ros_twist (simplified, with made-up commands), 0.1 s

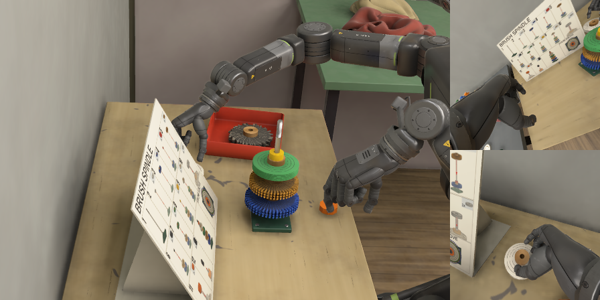R 688 -92 60, -1 50 -87, 100 0 -1, 35, tips 15 12 124, 15 81 125, 6 43 74, -10 40 66, -21 39 60. L 395 365 242, 0 0 -100, -100 0 0, 36, tips 15 -12 124, 15 -81 125, 6 -44 74, -10 -40 66, -22 -39 59. Base. Camera 724 1479 1027, -7 -85 -51, -100 5 6

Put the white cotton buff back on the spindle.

right_twist: {linear: {x: 0.000, y: 0.000, z: 0.000}, angular: {x: 0.00, y: 0.00, z: 0.00}}
right_gripper: {position: 0.035}
right_thumb: {thumb_x: 0.000, thumb_y: 0.000, thumb_z: 0.000}
right_index: {index_x: 0.000, index_y: 0.000, index_z: 0.000}
right_middle: {middle_x: 0.000, middle_y: 0.000, middle_z: 0.000}
right_ring: {ring_x: 0.000, ring_y: 0.000, ring_z: 0.000}
right_little: {little_x: 0.000, little_y: 0.000, little_z: 0.000}
left_twist: {linear: {x: 0.000, y: 0.000, z: 0.000}, angular: {x: 0.00, y: 0.00, z: 0.00}}
left_gripper: {position: 0.035}
left_thumb: {thumb_x: 0.000, thumb_y: 0.000, thumb_z: 0.000}
left_index: {index_x: 0.000, index_y: 0.000, index_z: 0.000}
left_middle: {middle_x: 0.000, middle_y: 0.000, middle_z: 0.000}
left_ring: {ring_x: 0.000, ring_y: 0.000, ring_z: 0.000}
left_little: {little_x: 0.000, little_y: 0.000, little_z: 0.000}
cmd_vel: {linear: {x: 0.000, y: 0.000}, angular: {z: 0.00}}
